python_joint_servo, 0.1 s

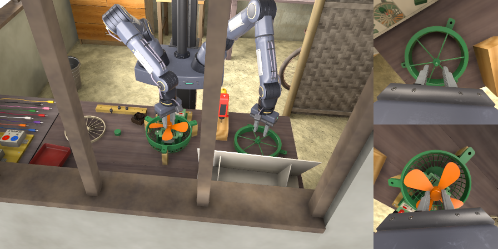R joints -11 57 21 89 -45 55 12, 481 1 121, 0 0 -100, 70 -71 0, 28. L joints 15 39 -16 94 -13 39 -50, 456 407 95, 0 0 -100, -53 -85 0, 36. Torso joints 580. Base. Camera 1511 174 1085, -73 -7 -68, -10 99 1
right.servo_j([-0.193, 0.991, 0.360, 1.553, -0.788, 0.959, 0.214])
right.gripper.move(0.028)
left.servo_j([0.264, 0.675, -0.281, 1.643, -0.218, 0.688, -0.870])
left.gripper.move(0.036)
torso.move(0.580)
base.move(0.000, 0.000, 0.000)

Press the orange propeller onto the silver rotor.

right.servo_j([-0.193, 0.999, 0.355, 1.554, -0.793, 0.948, 0.217])
right.gripper.move(0.016)
